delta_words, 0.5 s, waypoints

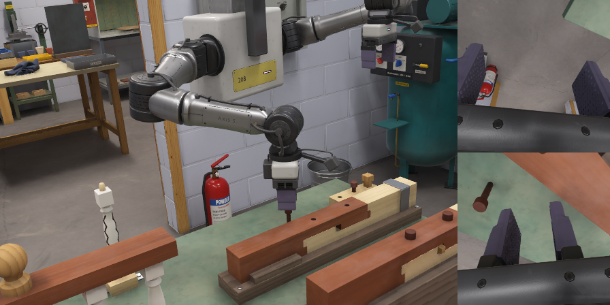R 91 482 950, 0 100 0, -17 0 -99, 34. L 402 269 1350, 0 100 0, -73 0 -69, 94. Base. Camera 609, -3 35 94, 100 8 0

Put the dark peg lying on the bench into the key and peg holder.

R right 7 down 12 away 55 cw 35
